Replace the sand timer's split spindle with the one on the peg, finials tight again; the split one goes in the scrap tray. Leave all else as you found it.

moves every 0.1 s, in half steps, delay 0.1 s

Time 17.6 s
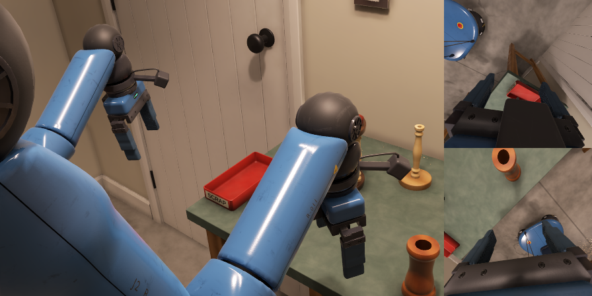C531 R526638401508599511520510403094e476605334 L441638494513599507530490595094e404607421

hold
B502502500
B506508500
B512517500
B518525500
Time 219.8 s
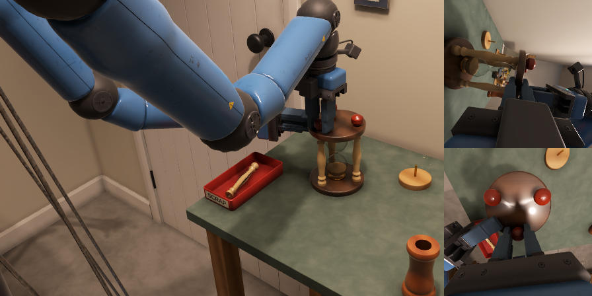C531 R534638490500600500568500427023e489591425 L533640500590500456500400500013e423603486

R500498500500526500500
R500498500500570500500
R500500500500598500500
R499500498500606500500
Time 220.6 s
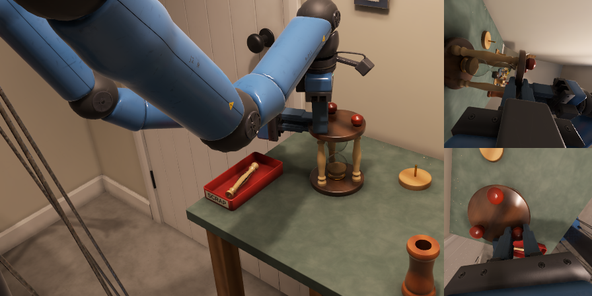C531 R534638490500600500468500405022e489591425 L534640500590500456500400500013e423603486

R500498500500608500500
R500498500500608500500
R500500500500608500500
R500500500500610500500
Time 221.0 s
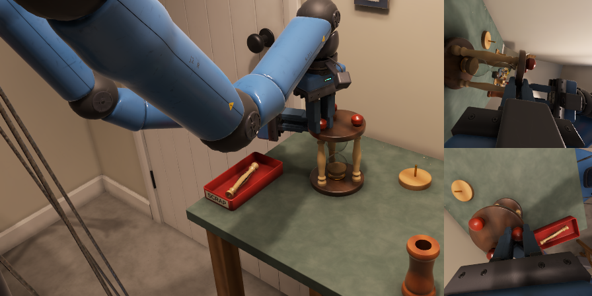C531 R534638490500600500408500460022e489591425 L534640500590500456500400500013e423603486

R500500500500608500500
R500500500500608500500
R500498500500608500500
R500498500500608500500
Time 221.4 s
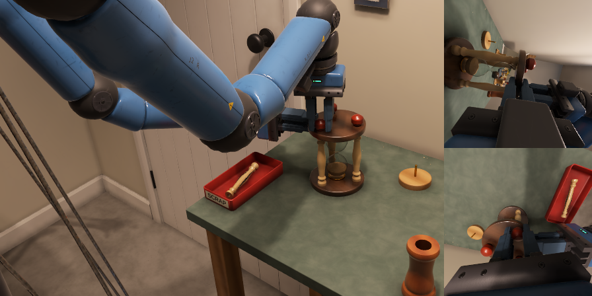C531 R534638490500600500409500541022e489591425 L534640500590500456500400500013e423603486

R500500500500608500500
R500500500500608500500
R500500500500608500500
R500498500500608500500
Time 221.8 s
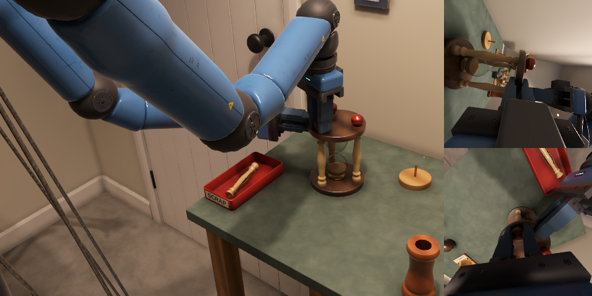C531 R534638490500600500469500595022e489591425 L534640500590500456500400500013e423603486

R500498500500608500500
R500500500500608500500
R500500500500608500500
R500500500500610500500
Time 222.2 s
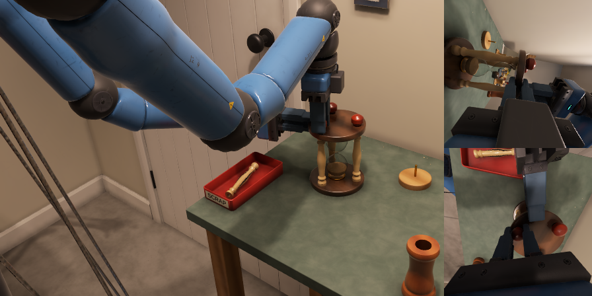C531 R534638490500600500549500587022e489591425 L534640500590500456500400500013e423603486

R500498500500608500500
R500498500500608500500
R500500500500608500500
R499500498500608500500
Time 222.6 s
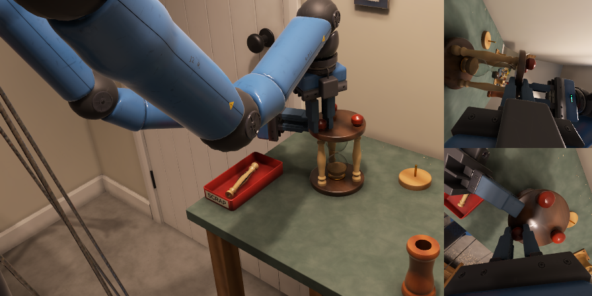C531 R534638490500600500598500522022e489591425 L534640500590500456500400500013e423603486

R500498500500584500500
R500498500500538500500
hold
hold
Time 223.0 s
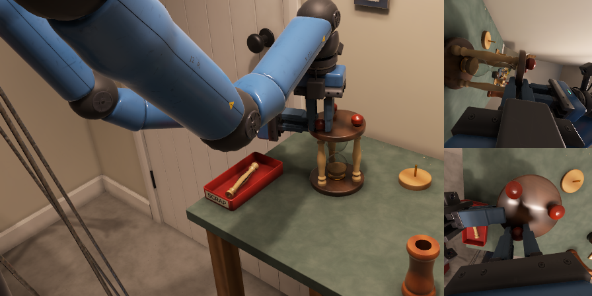C531 R534638490500600500593500464022e489591425 L534640500590500456500400500013e423603486

R500498500500500500510
R500498500500500500508
hold
hold
R499500498500494500500
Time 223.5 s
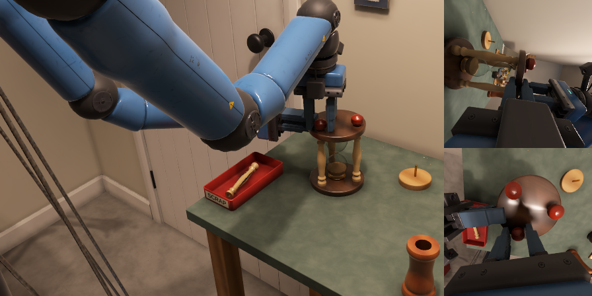C531 R534637490500600500593500464030e489591425 L534640500590500456500400500013e423603486

R499500498500454500500
R499500498500412500500
R500500500500396500500
R500500500500394500500
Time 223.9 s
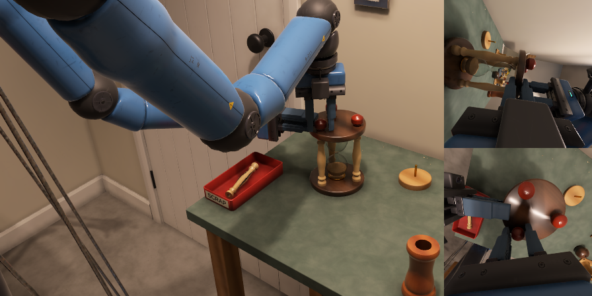C531 R534638490500600500600500498030e489591425 L534640500590500456500400500013e423603486

R500500500500392500500
R500500500500392500500
R500498500500392500500
R499498498500392500500
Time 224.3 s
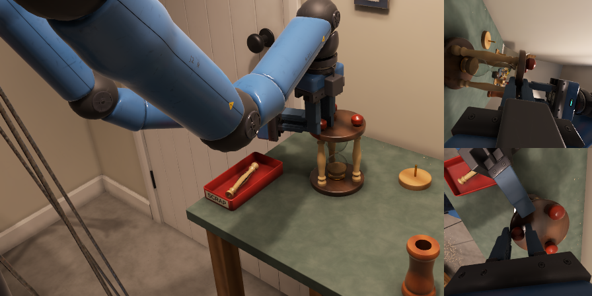C531 R534638490500600500569500572030e489591425 L534640500590500456500400500013e423603486

R499500498500392500500
R500500500500392500500
R500498500500392500500
R500498500500392500500
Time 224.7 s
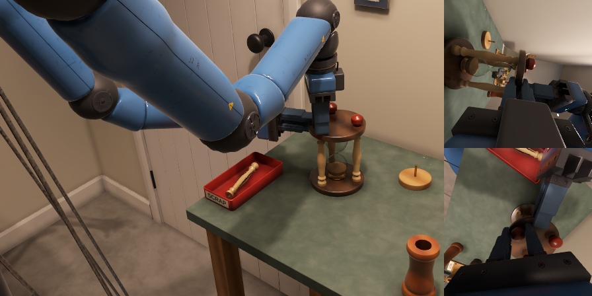C531 R534638490500600500493500600030e489591425 L534640500590500456500400500013e423603486

R500500500500392500500
R500500500500392500500
R500500500500392500500
R500500500500392500500
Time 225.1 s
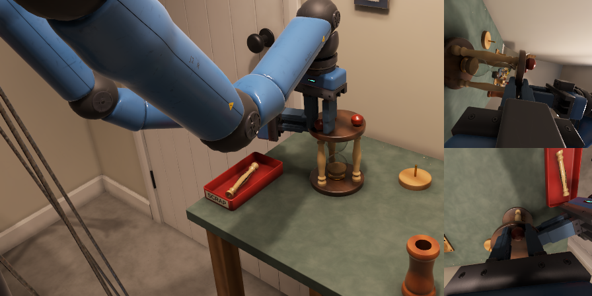C531 R534638490500600500421500562030e489591425 L534640500590500456500400500013e423603486

R499498498500392500500
R499498498500392500500
R500500500500392500500
R500500500500392500500
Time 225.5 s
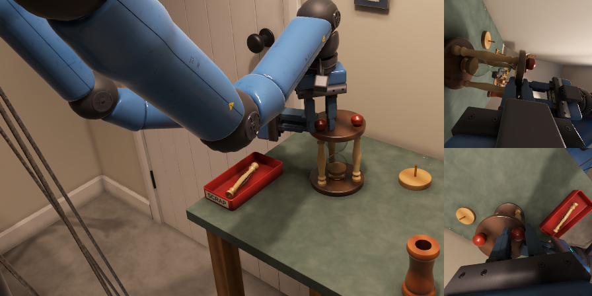C531 R534638490500600500401500483030e489591424 L534640500590500456500400500013e423603486

R500500500499392498500
R500500500499392498500
R500498500500392500500
R499498498500392500500
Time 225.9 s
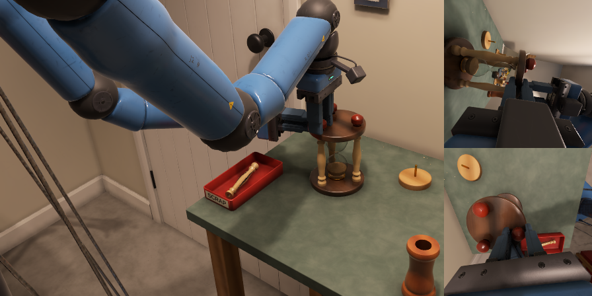C531 R534638490500600500446500416030e489591425 L534640500590500456500400500013e423603486

R499500498500392500500
R500500500500392500500
R500500500500392500500
R500500500500400500500
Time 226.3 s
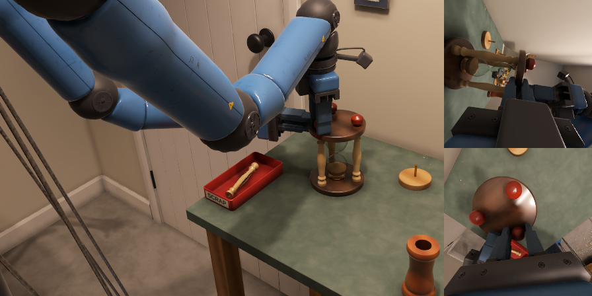C531 R534638490500600500526500403030e489591425 L534640500590500456500400500013e423603486

R499500498500438500500
R500498500
hold
R500498500500500500469
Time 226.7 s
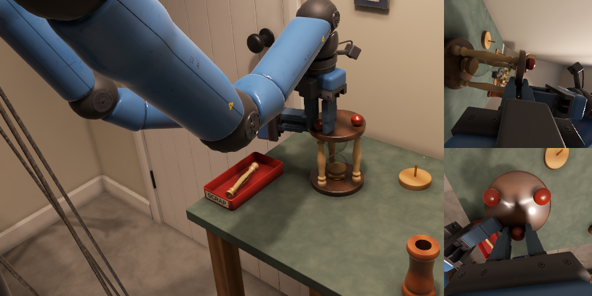C531 R534638490500600500568500427030e489591425 L534640500590500456500400500013e423603486

hold
hold
hold
hold
hold
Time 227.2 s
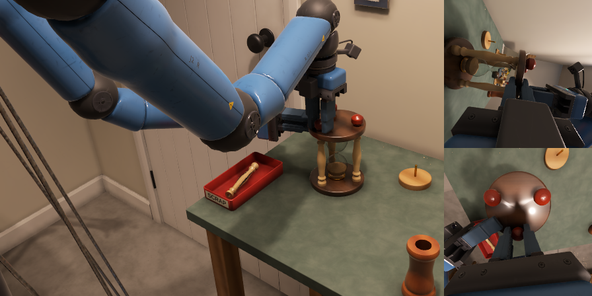C531 R534638490500600500568500427024e489591425 L534640500590500456500400500013e423603486

R499500498500508500500
R499500498500546500500
R500500500500588500500
R500500500500604500500
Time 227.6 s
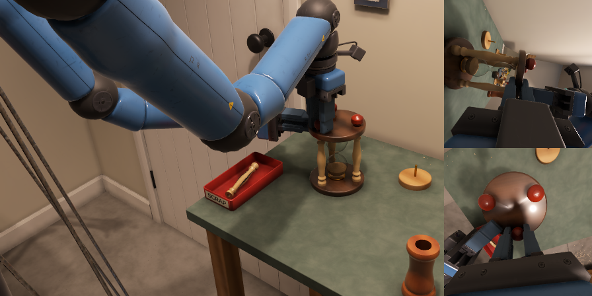C531 R534638490500600500548500412024e489591425 L534640500590500456500400500013e423603486

R500500500500606500500
R500500500500608500500
R500500500500610500500
R500500500500608500500
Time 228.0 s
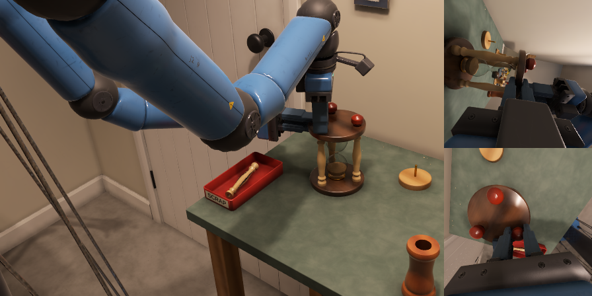C531 R534638490500600500468500405024e489591425 L534640500590500456500400500013e423603486

R500500500500608500500
R498500501500608500500
R498500501500608500500
R500500500500608500500
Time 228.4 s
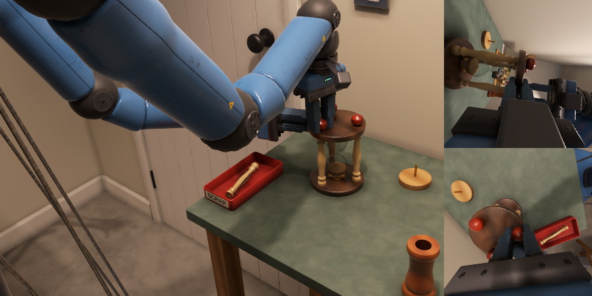C531 R534638490500600500408500460024e489591425 L534640500590500456500400500013e423603486

R500500500500608500500
R500500500500608500500
R500500500500608500500
R500500500500608500500
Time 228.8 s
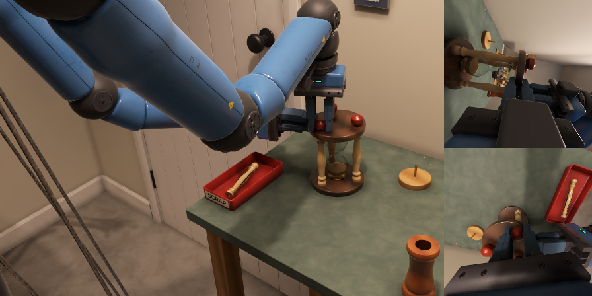C531 R534638490500600500409500541024e489591425 L534640500590500456500400500013e423603486

R500500500500608500500
R500500500500608500500
R500500500500608500500
R500500500500608500500
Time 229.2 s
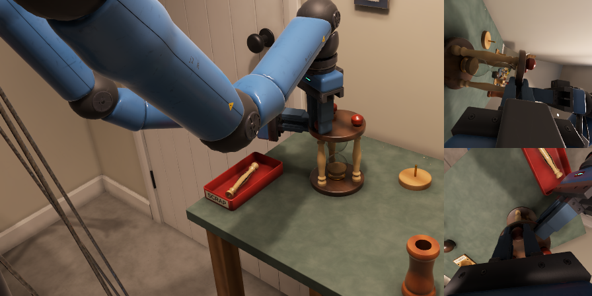C531 R534638490500600500469500595024e489591424 L534640500590500456500400500013e423603486

R500500500500608500500
R500500500500608500500
R500500500500608500500
R500500500500608500500
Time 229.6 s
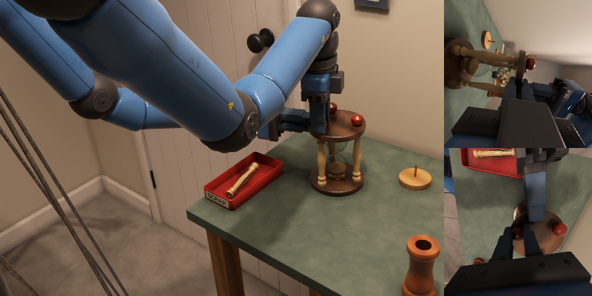C531 R534638490500600500549500587024e489591424 L534640500590500456500400500013e423603486

R500500500500610500500
R500500500500610500500
R500500500500608500500
R500500500500608500500
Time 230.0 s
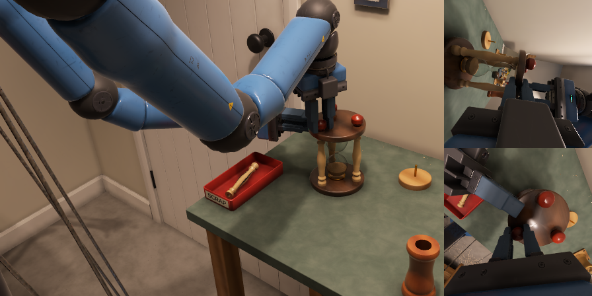C531 R534638490500600500598500521024e489591425 L534640500590500456500400500013e423603486

R500500500500600500500
R500500500500562500500
hold
hold
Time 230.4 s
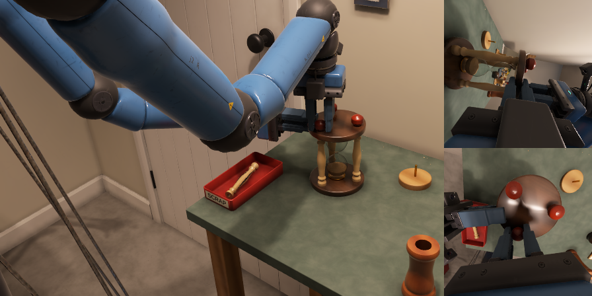C531 R534638490500600500593500464024e489591425 L534640500590500456500400500013e423603486

hold
R499500498500500500510
R499500498500500500507
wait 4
R500500500
